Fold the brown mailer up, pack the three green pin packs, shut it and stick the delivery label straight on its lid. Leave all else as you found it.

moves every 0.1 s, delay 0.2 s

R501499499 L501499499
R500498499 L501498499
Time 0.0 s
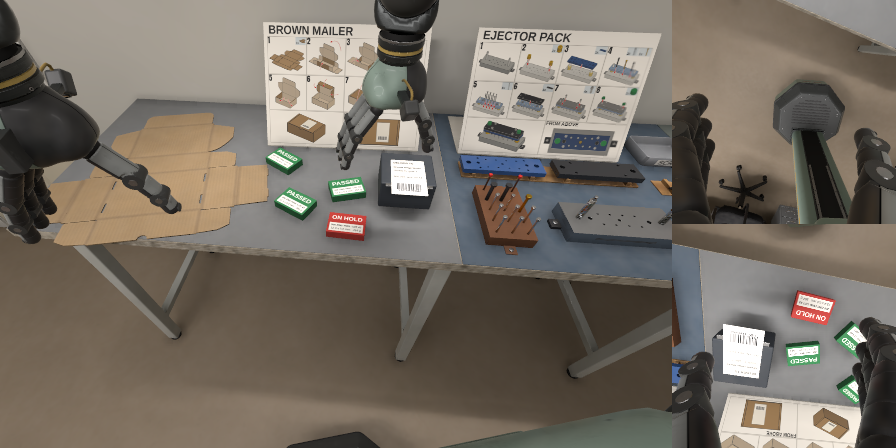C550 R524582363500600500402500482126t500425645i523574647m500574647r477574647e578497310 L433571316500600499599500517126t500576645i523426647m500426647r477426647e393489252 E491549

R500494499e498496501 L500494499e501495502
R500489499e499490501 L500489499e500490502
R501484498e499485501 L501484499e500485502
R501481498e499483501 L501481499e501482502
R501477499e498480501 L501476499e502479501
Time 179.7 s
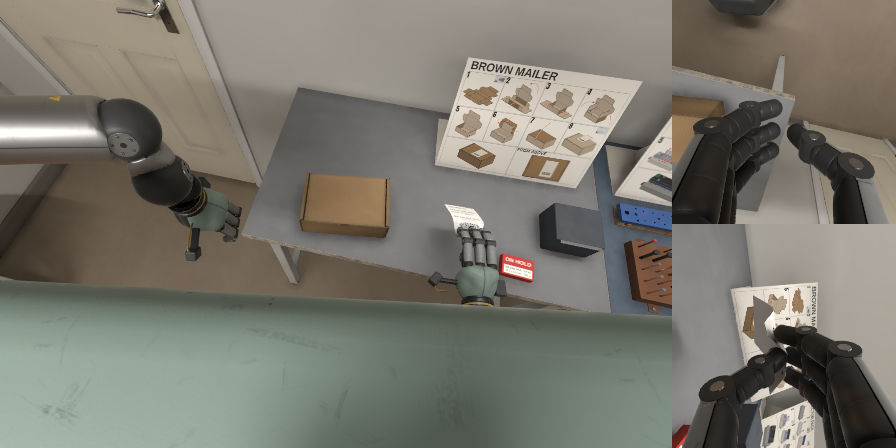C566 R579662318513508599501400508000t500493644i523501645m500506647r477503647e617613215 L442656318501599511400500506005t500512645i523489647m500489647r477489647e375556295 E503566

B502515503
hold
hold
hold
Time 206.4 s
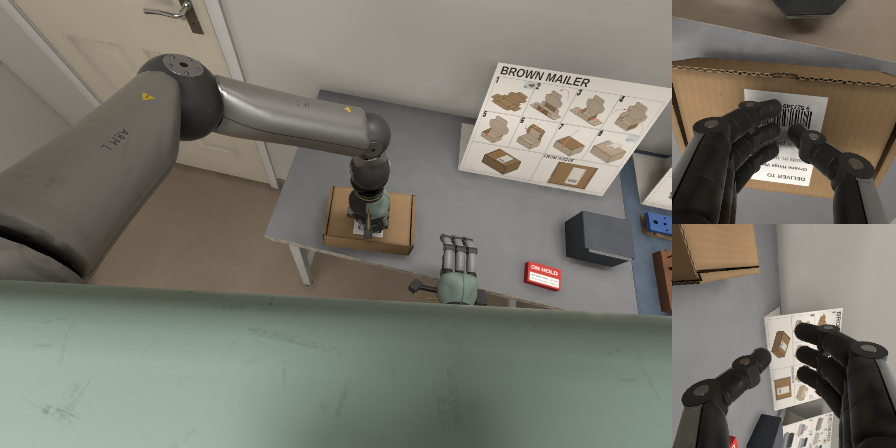C566 R568668313515524596504403524022t500479645i523519646m500519647r477519646e613615212 L522685339507600501401507515006t500512645i523489647m500489647r477489647e456575326 E503566

L503500515
L502500516
L501499515
L501496514
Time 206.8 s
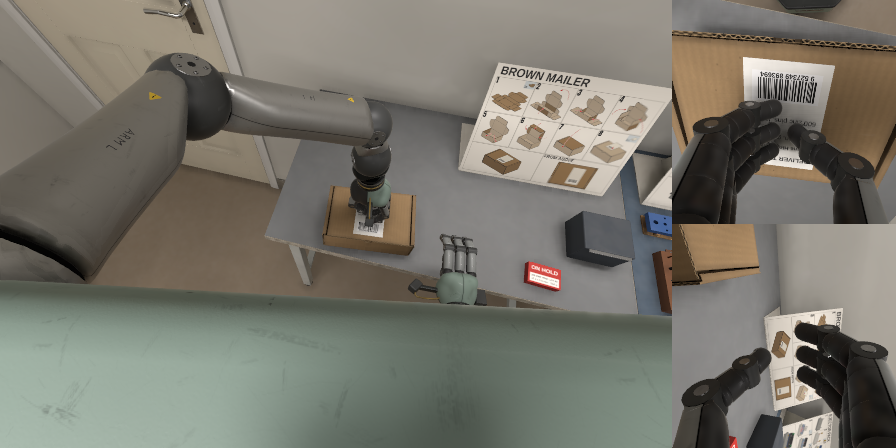C566 R568668313515524596504403524022t500479645i523519646m500519647r477519646e613615211 L524685346507600500401507515006t500512645i523489647m500489647r477489647e459574325 E503566

L500492511t500501500
L498484506
L492477501
L477474497e473480509
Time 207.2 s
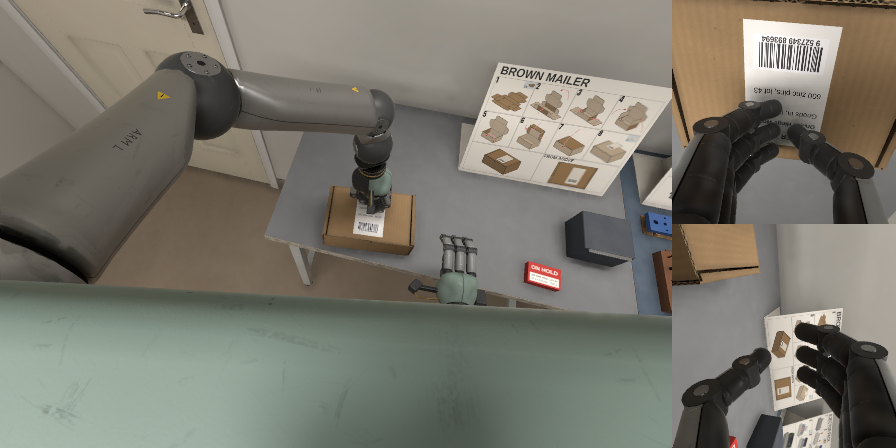C566 R568668312515524596504403524022t500479645i523519646m500519647r477519646e613615211 L524683351507600500401507515006t500512645i523489647m500489647r477489647e460572326 E503566

L462475494500501500500
L455476492
L453475491500500500500
L452475491
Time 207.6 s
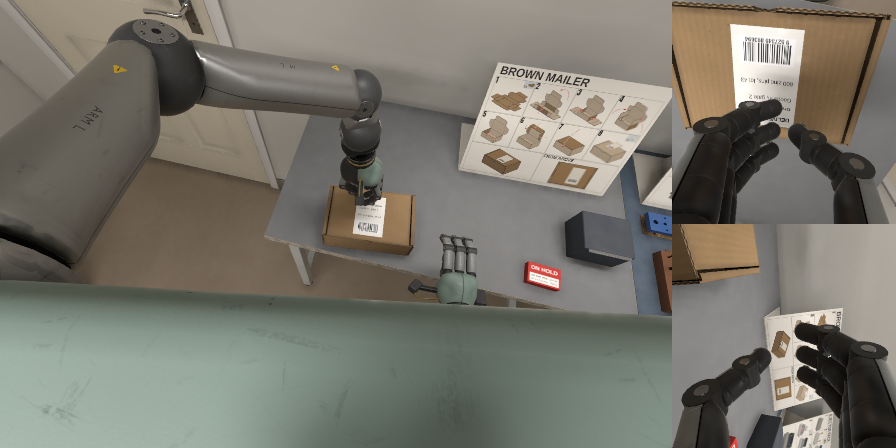C566 R568668312515524596504403524022t500479645i523519646m500519647r477519646e612616211 L513672350507600501402507516006t500513645i523489647m500489647r477489647e443564329 E503566

L452476492e452480495
L453477491e455481492
L456478491e459483490
L473486494
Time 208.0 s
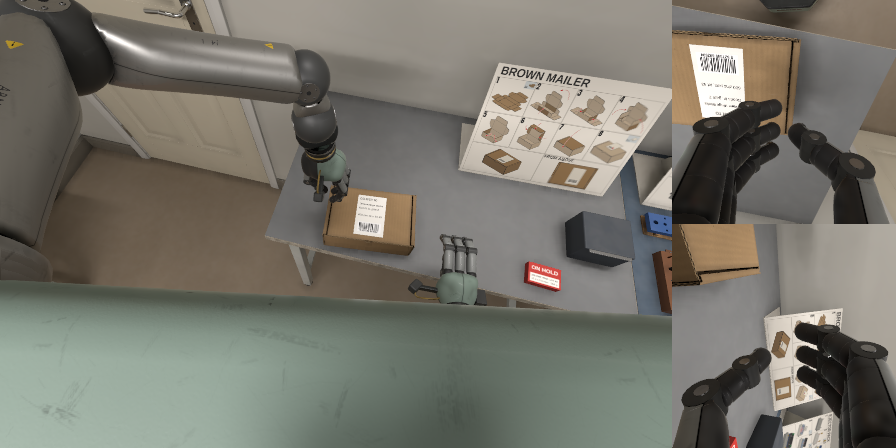C566 R568668312515524596504403524022t500479645i523519646m500519647r477519646e613615211 L492661346507600501401507516006t500513645i523489647m500489647r477489647e421556327 E503566

L491495498
hold
hold
hold
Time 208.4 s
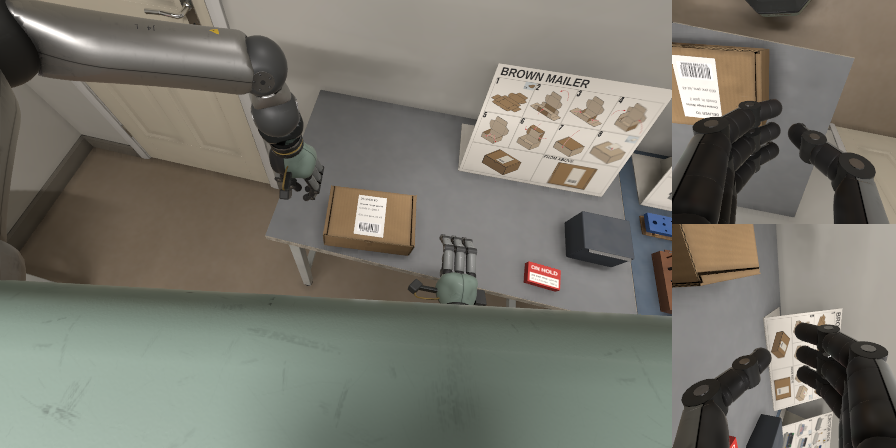C566 R568668313515524596504403524022t500479645i523519646m500519647r477519646e613616212 L483657345507600501401507516006t500513645i523489647m500489647r477489647e415553325 E503566

hold
R499499497
hold
hold
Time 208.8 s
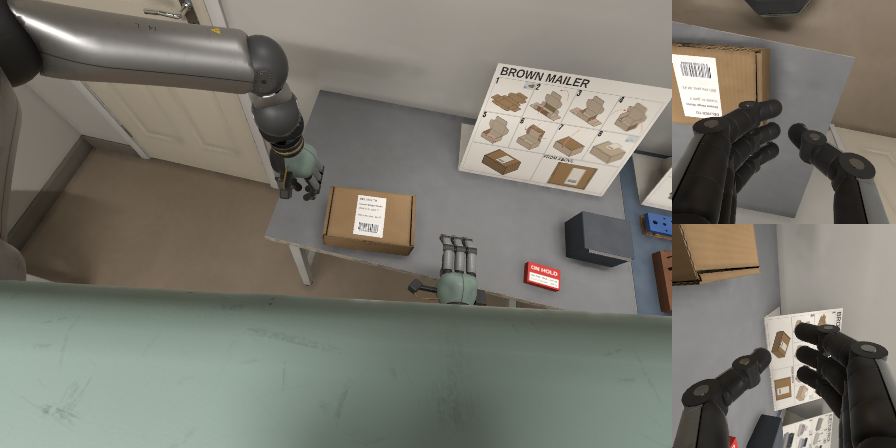C566 R568668312515524596504403524022t500479645i523519646m500519647r477519646e613616211 L483657344507600500401507516006t500513645i523489647m500489647r477489647e415553325 E503566

hold
Lt500503500i500497500m500497500r500496500
Lt500507500i500493500m500493500r500493500
Lt500510500i500490500m500490500r500490500
Lt500510500i500490500m500490500r500490500
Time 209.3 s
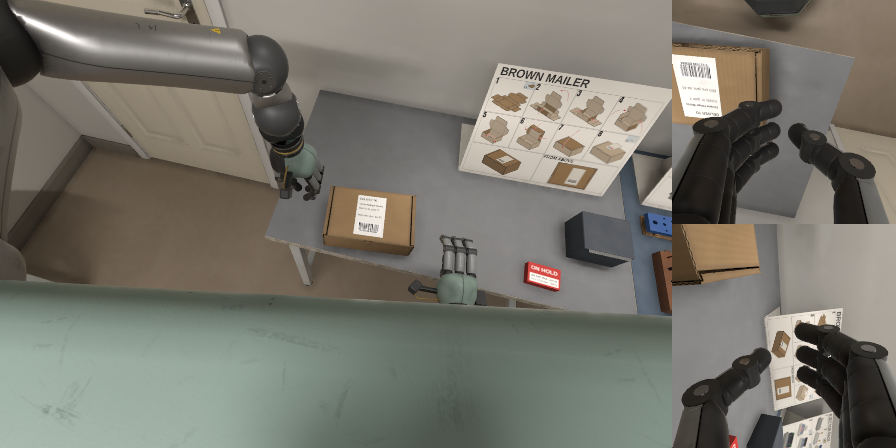C566 R568668312515524596504403524022t500479645i523519646m500519647r477519646e613616211 L483657344507600500401507516008t500514645i523488647m500488647r477488647e415553325 E503566

Lt500507500
hold
Lr500499500
hold
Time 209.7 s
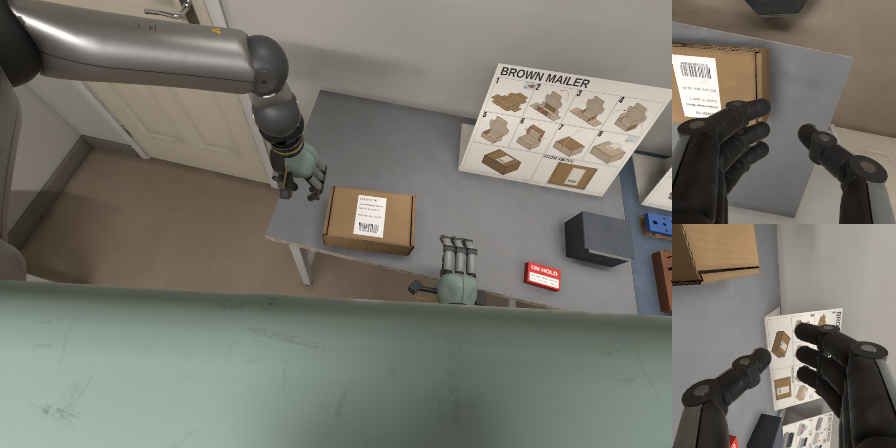C566 R568668312515524596504403524022t500479645i523519646m500519647r477519646e613616211 L483657344507600500401507516028t500524645i523478647m500478647r477478647e415553325 E503566

hold
hold
hold
hold
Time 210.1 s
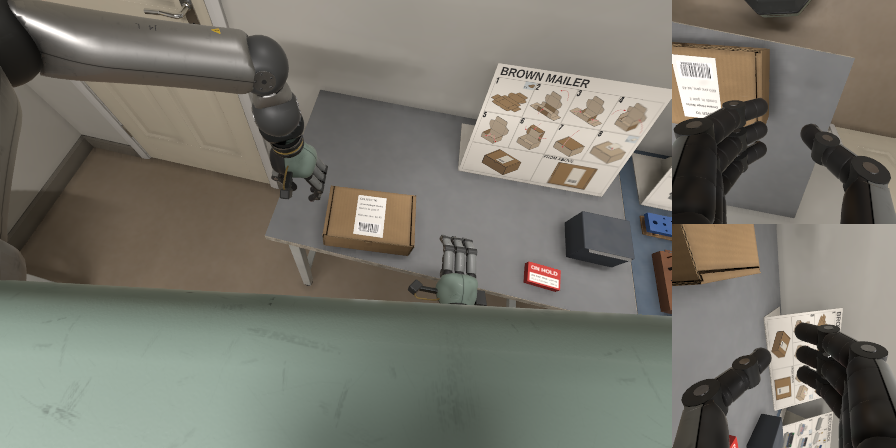C566 R568668312515524596504403524022t500479645i523519646m500519647r477519646e613616211 L483657344507600500401507516030t500525645i523477647m500477647r477477647e415553325 E503566

hold
hold
hold
hold
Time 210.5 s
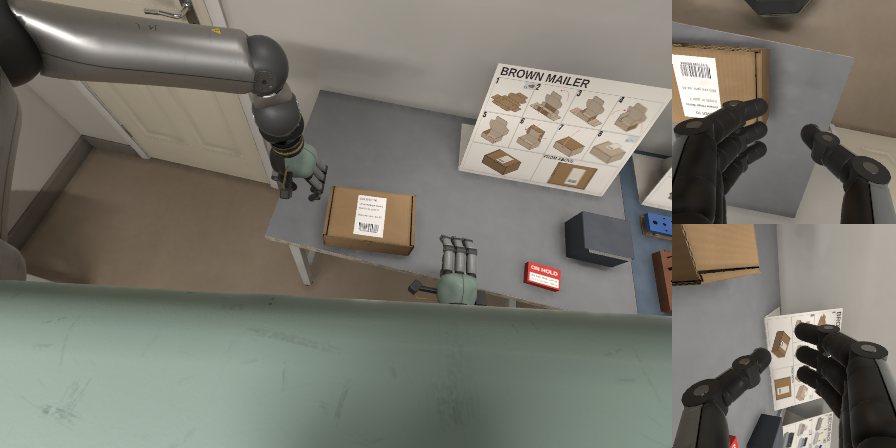C566 R568668312515524596504403524022t500479645i523519646m500519647r477519646e613616211 L483657344507600500401507516030t500525645i523477647m500477647r477477647e415553325 E503566

done
